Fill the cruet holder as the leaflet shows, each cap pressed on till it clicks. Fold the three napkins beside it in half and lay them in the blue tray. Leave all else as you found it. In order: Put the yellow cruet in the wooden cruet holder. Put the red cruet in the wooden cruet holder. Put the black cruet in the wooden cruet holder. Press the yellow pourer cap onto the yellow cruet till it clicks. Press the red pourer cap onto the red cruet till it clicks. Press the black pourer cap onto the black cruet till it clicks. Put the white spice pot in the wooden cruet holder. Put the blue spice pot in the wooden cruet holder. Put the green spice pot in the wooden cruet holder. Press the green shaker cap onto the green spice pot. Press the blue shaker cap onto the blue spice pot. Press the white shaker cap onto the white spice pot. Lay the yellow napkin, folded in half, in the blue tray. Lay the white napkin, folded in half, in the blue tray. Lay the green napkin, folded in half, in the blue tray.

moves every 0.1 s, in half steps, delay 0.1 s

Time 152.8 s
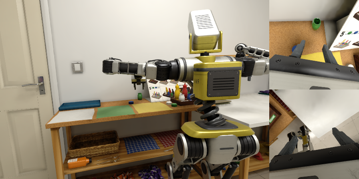C509 R676534505500600500598500479110e718508454 L503550560504579561600500494055e462501467

L507540582506518500500
L512538570
L514534556502504499500
L513528540
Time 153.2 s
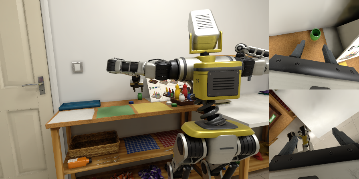C509 R676534505500600500598500479110e718507454 L503559579511577563599500483055e467501481

L509520527
L504510513
hold
hold
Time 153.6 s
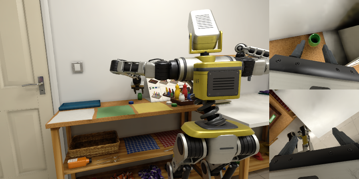C509 R676534505500600500598500479110e718507454 L505562584511577563598500483055e469502485

hold
L501504504
L502510508
L502518514
L504524520
